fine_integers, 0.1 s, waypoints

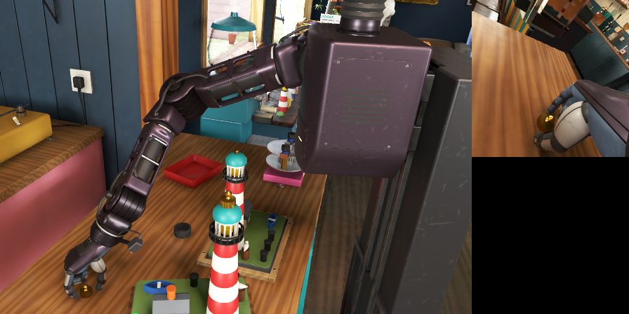R 520 28 12, 0 -1 -100, 86 51 0, 22, tips 12 15 104, 12 64 105, 6 36 62, -8 34 55, -18 33 50. Base. Camera 229 683 652, 0 -90 -44, -100 -3 5
51961,2842,1206,15586,27225,-63,2227,1232,1512,10416,1216,6360,10493,567,3638,6177,-791,3360,5502,-1796,3294,5002,0,0,0

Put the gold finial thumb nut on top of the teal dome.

51965,2842,1208,15593,27196,-52,1539,1232,2012,10416,1215,5954,10491,568,3664,6074,-799,3366,5445,-1757,3325,4924,-13,4,-1
